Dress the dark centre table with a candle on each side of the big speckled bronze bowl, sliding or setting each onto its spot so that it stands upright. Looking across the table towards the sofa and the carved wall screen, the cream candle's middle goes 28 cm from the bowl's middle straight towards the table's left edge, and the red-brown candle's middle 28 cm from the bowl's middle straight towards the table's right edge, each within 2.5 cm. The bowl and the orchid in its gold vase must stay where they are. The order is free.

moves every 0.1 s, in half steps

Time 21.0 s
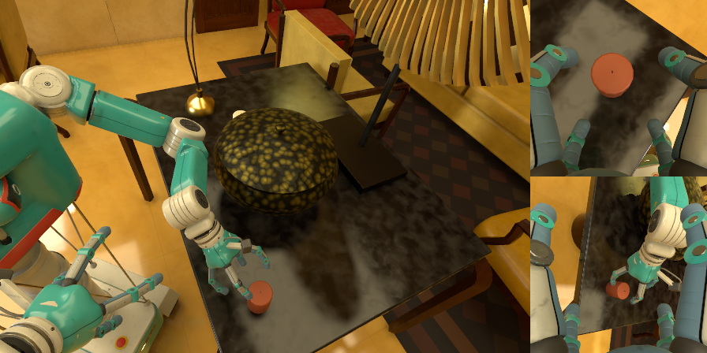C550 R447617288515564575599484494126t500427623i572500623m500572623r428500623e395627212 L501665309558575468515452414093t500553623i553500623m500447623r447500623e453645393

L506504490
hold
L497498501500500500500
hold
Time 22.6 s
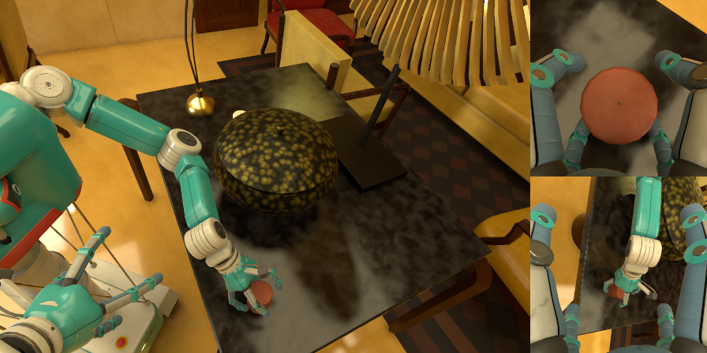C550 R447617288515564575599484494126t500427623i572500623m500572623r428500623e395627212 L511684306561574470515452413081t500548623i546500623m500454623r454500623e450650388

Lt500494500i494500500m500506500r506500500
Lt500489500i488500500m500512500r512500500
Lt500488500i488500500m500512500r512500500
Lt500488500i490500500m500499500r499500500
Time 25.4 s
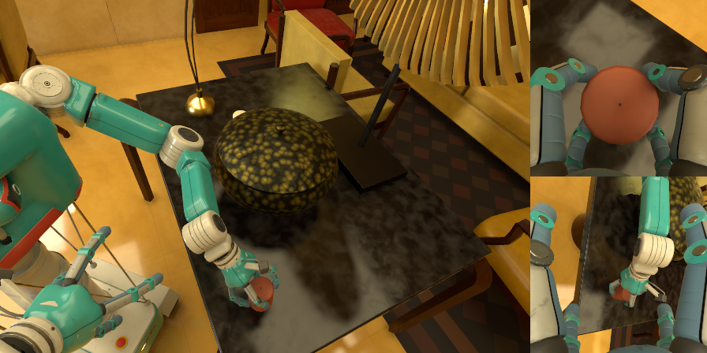C550 R447617288515564575599484494126t500427623i572500623m500572623r428500623e395627212 L511677306561574470516452413063t500535622i533500622m500459623r459500623e452647388

L521500509501492503500i490498498m497518496r519498496
L542500515501484503500i490498498m497519496r519498496
L568500524502476504500i491498498m497519496r519498496e513470480
L580500535502470504500i491498498m497518496r519498496e517460473
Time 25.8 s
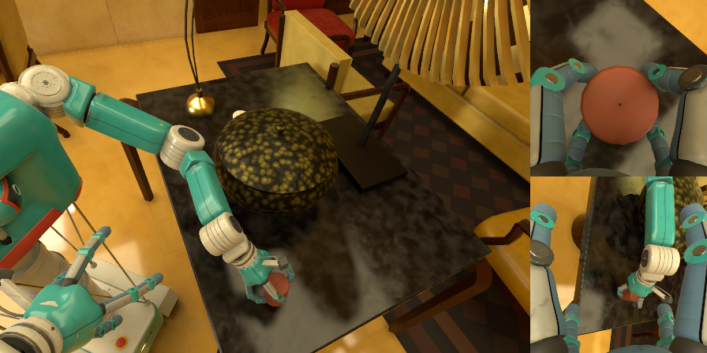C550 R447617288515564575599484494126t500427623i572500623m500572623r428500623e395627212 L522678310562576480529454416063t500535622i533500622m500459623r459500623e453644385

L581496540502466504500i491498498m497518496r519498496e517454470
L572496544502466504500i491497498m497518496r519498496e512460467
L565496547502466504500t500496500i491497498m497519496r519497496e507460467
L557498551501466503500i491497498m497519496r519497496e506464468
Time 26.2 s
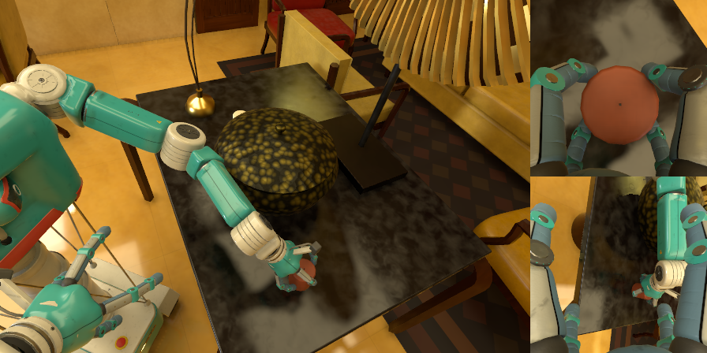C550 R447617288515564575599484494126t500427623i572500623m500572623r428500623e395627212 L538678321563578497551456426063t500536622i533500622m500459623r459500623e456635378

R497498501 L551496554499466502500i491497497m497519495r519497495
L541498558499466502500i491497498m496519495r518497496
L537498562500466500500i491497498m496518496r518497496e502474475
L528508556501470498500i491497498m496517496r518497496
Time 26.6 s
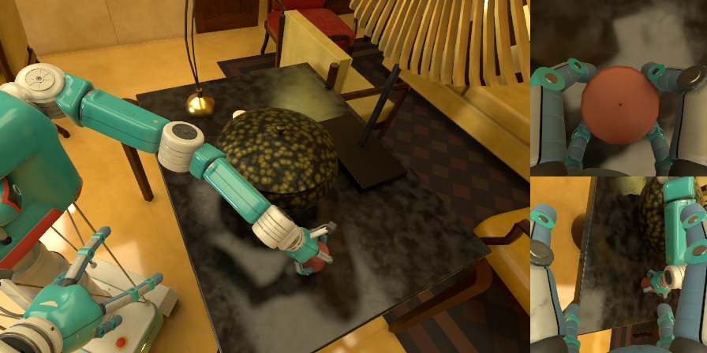C550 R447617288515564575599484494126t500427623i572500623m500572623r428500623e395627212 L547678334562578512568455442063t500535623i533500622m500459623r459500623e457629372

L518526542501478498500i492497498m496517496r518497496
L506534523500488500500i492497498m496518496r518497496
L501522510i492497498m496519496r518497496
L499508502i492497498m496519496r518497496
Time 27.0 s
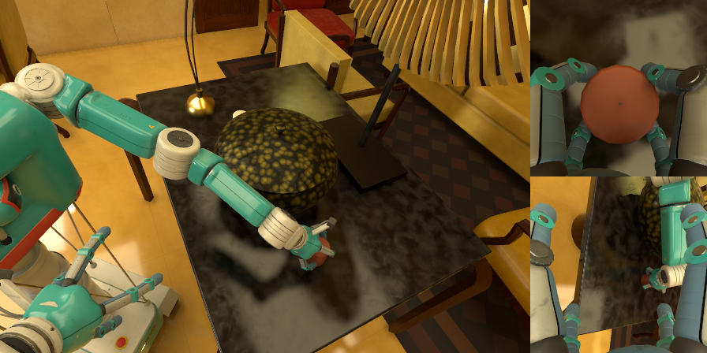C550 R447617288515564575599484494126t500427623i572500623m500572623r428500623e395627212 L549684339561578517572455447062t500535623i534500622m500459623r459500623e455629366

Li491497498m496517496r518497496
Li491497498m496517496r518497496
Li491497498m496517496r517497496
Li491497498m496517496r517497496
Lt500498500i496498500m498509499r509498499
Lt500501500i500500501m500500501r500500501
Lt500502500i502500500m500498500r499500500
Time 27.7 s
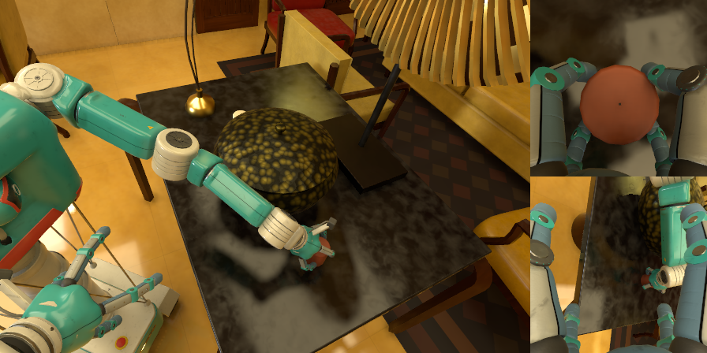C550 R447617288515564575599484494126t500427623i572500623m500572623r428500623e395627212 L549684338561578517572455447063t500535623i534500623m500459623r458500623e455629365

Lt500503500i503500500m500497500r498500500
Lt500504500i504500500m500497500r497500500
Lt500508500i508500500m500494500r494500500
Li508500500m500496500r494500500
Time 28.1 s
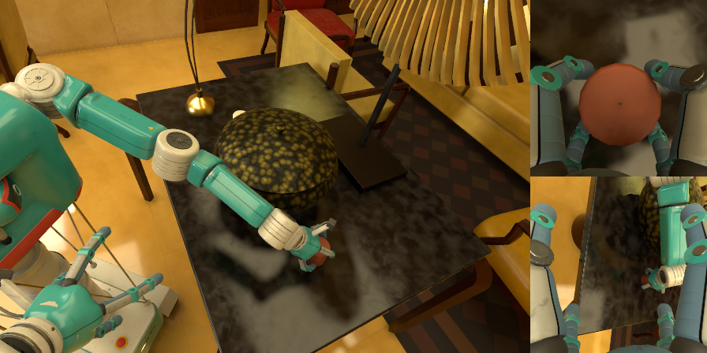C550 R447617288515564575599484494126t500427623i572500623m500572623r428500623e395627212 L549685338560578517572455447072t500540623i538500623m500455623r455500623e455630365

Lm500499500r497500500
L499498502m500502500r502500500
hold
L496490500t500509500i510500500m500493500r494500500
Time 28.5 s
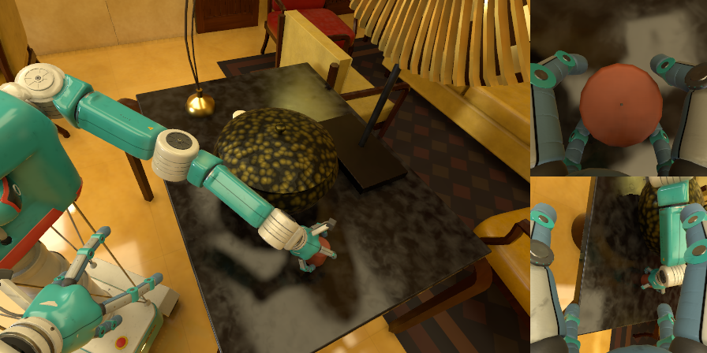C550 R447617288515564575599484494126t500427623i572500623m500572623r428500623e395627212 L549685339561578517572455447077t500545623i544500623m500454623r454500623e454630365

L494478498t500511500i511500500m500490500r491500500
L487462499t500507500i508500500m500493500r493500500
L477442495t500511500i512500500m500489500r489500500
L469426497t500509500i510500500m500491500r490500500
